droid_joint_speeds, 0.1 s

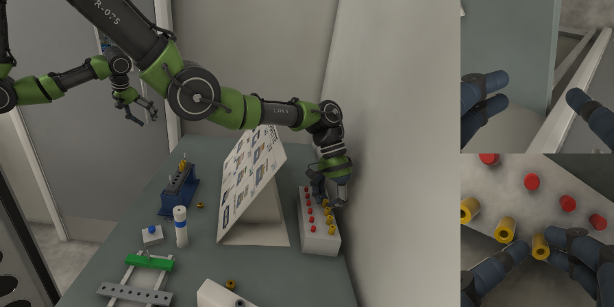R joints 17 35 45 -38 -75 -88, 637 -456 79, 6 3 -100, 16 99 4, 13, tips 0 -16 146, 12 14 147, -12 16 147. L joints -7 -22 129 -18 -108 -40, 386 198 166, 50 -19 -85, -56 67 -48, 50, tips 0 34 146, 12 -33 147, -12 -33 147. Torso joints 792. Base. Camera 74 -750 533, 53 70 -47, 80 -60 2

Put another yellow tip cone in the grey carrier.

[0.00, 0.00, 0.00, 0.00, 0.00, 0.00, 0.96, 0.000, 0.018, 0.007, 0.000, -0.018, 0.006, 0.000, -0.014, 0.000, 0.00, 0.00, 0.00, 0.00, 0.00, 0.00, 0.60, 0.000, 0.000, 0.000, 0.000, 0.000, 0.000, 0.000, 0.000, 0.000, 0.000, 0.000, 0.000, 0.00]
